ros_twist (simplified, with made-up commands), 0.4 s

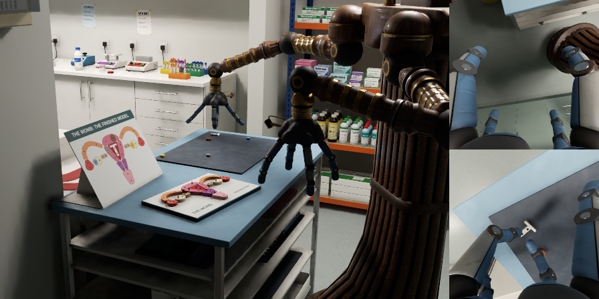R 514 -879 66, 0 0 -100, 28 96 0, 20, tips 0 -20 179, 140 0 163, 0 20 179, -144 0 160. L 479 430 235, 0 0 -100, -2 -100 0, 195, tips 0 110 179, 110 0 179, 0 -110 179, -110 0 179. Base. Camera 964 1904 774, -17 -94 -29, -98 17 1

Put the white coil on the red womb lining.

right_twist: {linear: {x: -0.001, y: 0.010, z: -0.056}, angular: {x: 0.00, y: 0.00, z: 0.00}}
right_gripper: {position: 0.020}
right_thumb: {thumb_x: 0.000, thumb_y: 0.000, thumb_z: 0.000}
right_index: {index_x: 0.000, index_y: 0.000, index_z: 0.000}
right_middle: {middle_x: 0.000, middle_y: 0.000, middle_z: 0.000}
right_ring: {ring_x: 0.000, ring_y: 0.000, ring_z: 0.000}
left_twist: {linear: {x: 0.000, y: 0.000, z: 0.000}, angular: {x: 0.00, y: 0.00, z: 0.00}}
left_gripper: {position: 0.195}
left_thumb: {thumb_x: 0.000, thumb_y: 0.000, thumb_z: 0.000}
left_index: {index_x: 0.000, index_y: 0.000, index_z: 0.000}
left_middle: {middle_x: 0.000, middle_y: 0.000, middle_z: 0.000}
left_ring: {ring_x: 0.000, ring_y: 0.000, ring_z: 0.000}
cmd_vel: {linear: {x: 0.000, y: 0.000}, angular: {z: 0.000}}
